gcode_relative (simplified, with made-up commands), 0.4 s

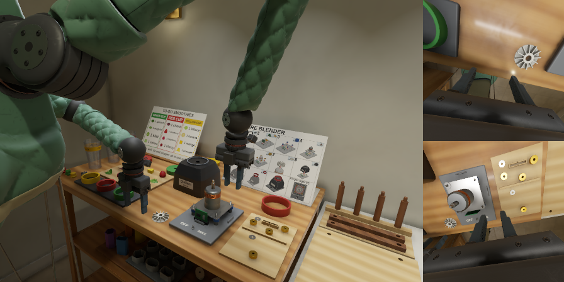R 386 -540 179, 1 1 -100, -29 -96 -1, 30. L 356 -205 48, 0 -1 -100, -29 -96 1, 74. Base. Camera -314 -654 524, 93 25 -28, 27 -96 3

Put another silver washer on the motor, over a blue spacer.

T1 G91 G1 X-15.0 Y-62.7 Z-45.5
T2 G91 G1 X0.5 Y1.1 Z0.0
